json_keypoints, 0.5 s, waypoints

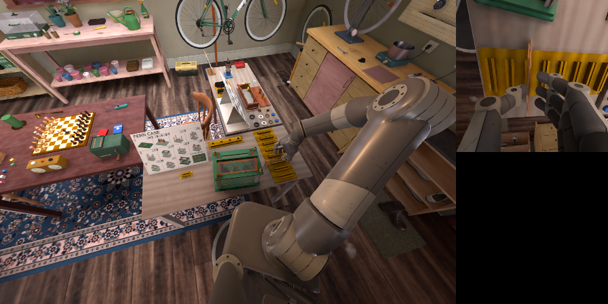R 573 -16 120, 10 6 -99, 85 51 12, 13, tips 0 -19 176, 30 17 178, 0 17 178, -30 17 178. Base. Head 16 58. Camera 6 176 946, 50 15 -85, 28 -96 0
{"arm": {"points": [560.8, -22.9, 238.7, 558.9, -24.3, 117.6, 587.3, -7.3, 121.5], "thumb": [0.0, -19.3, 175.8], "index": [30.3, 17.3, 178.2], "middle": [0.0, 17.3, 178.2], "ring": [-30.3, 17.2, 178.1]}, "base": [0.0, 0.0, 0.000], "head": [0.282, 1.021]}

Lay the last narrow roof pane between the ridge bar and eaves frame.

{"arm": {"points": [556.5, -31.1, 192.1, 561.5, -28.6, 71.2, 587.5, -13.1, 76.6], "thumb": [0.0, -17.3, 175.8], "index": [30.3, 15.2, 178.2], "middle": [0.0, 14.7, 178.2], "ring": [-30.3, 15.1, 178.1]}, "head": [0.280, 1.021]}
